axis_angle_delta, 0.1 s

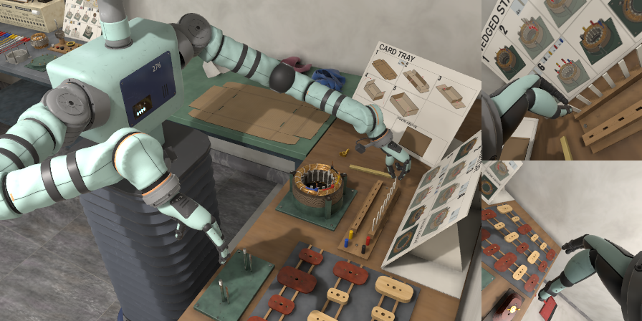R 457 -324 1166, 0 0 -100, 100 0 0, 81, tips 13 -10 103, 18 89 104, 3 90 105. L 639 366 875, 6 0 -100, -99 -9 -6, 0, tips 13 -31 105, 13 -48 106, 5 -37 62. Base. Camera 835 -728 1765, -45 65 -61, 85 52 -7

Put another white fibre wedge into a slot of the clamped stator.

right position: 0.0 0.0 0.0; rotation: 0.31 -0.95 -0.02 0.1; thumb: 0.0 0.0 0.0
left position: 0.0 0.0 -0.4; rotation: 0.54 -0.32 0.78 0.1; thumb: 0.0 -0.6 0.0; index: 0.0 0.6 0.0; middle: 0.0 0.0 -0.1
base: 0.0 0.0 0.0
